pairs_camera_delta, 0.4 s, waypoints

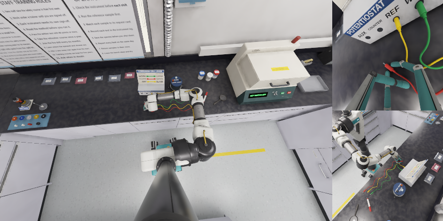R -225 -69 1194, -39 -12 91, 54 77 33, 47, tips 0 54 155, 16 9 199, -16 9 199. Base. Camera 1108, 0 -36 -93

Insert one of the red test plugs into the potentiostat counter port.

position x=+0 y=+2 z=+6 rotation rx=-0.1 ry=-1.3 rz=-3.2 grip=-1 thumb thumb_x=+0 thumb_y=+0 thumb_z=+0 index index_x=-1 index_y=+1 index_z=+1 middle middle_x=+1 middle_y=+2 middle_z=+1 | base forward=+0 left=+0 turn_left=+0.0
